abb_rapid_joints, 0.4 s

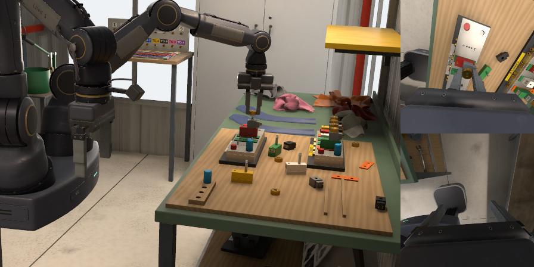R joints 86 -22 59 121 1 61 -23, 296 -315 204, 0 0 -100, -8 -100 0, 110. L joints 17 46 -13 49 -9 77 74, 573 471 144, 0 0 -100, 99 13 0, 24. Torso joints 541. Base. Camera 626 -1330 562, -12 96 -27, 99 13 4
T_ROB_R: MoveAbsJ [85.9,-21.7,59.4,121.2,1.2,60.9,-22.5], vmax, fine, tool0;
T_ROB_R: g_MoveTo 110.0;
T_ROB_L: MoveAbsJ [16.5,46.0,-13.4,49.1,-8.7,77.0,73.8], vmax, fine, tool0;
T_ROB_L: g_MoveTo 23.5;
Set_torso [540.6];
Set_base [0.0,0.0,0.0];

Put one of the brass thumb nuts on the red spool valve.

T_ROB_L: MoveAbsJ [16.7,46.3,-13.4,49.6,-8.6,76.2,73.7], vmax, fine, tool0;
T_ROB_L: g_MoveTo 15.6;
